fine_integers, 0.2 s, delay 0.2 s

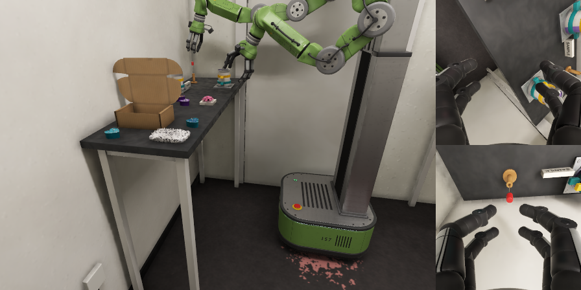R 772 -219 990, 30 -6 -95, 8 100 -3, 30, tips 18 -23 147, 18 23 146, -18 23 147, -18 -23 147. L 481 61 914, 49 -16 -86, 74 -44 51, 85, tips 18 51 147, 18 -51 147, -18 -50 147, -18 50 147. Base. Camera 274 1233 1115, 22 -87 -43, -97 -24 -3
77175,-21870,99031,1007,28317,-655,2991,1822,-2304,14677,1842,2287,14634,-1842,2251,14669,-1842,-2262,14669,48128,6133,91393,23181,13698,4868,8503,1842,5051,14672,1842,-5052,14672,-1842,-5005,14702,-1842,5033,14683,0,0,0

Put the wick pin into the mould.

77895,-21967,97536,1817,28096,-298,3006,1822,-2321,14737,1842,2355,14624,-1842,2298,14745,-1842,-2313,14745,48113,6111,91403,23181,13694,4853,8543,1842,5062,14671,1842,-5031,14668,-1842,-5036,14700,-1842,5059,14683,2,-6,-1
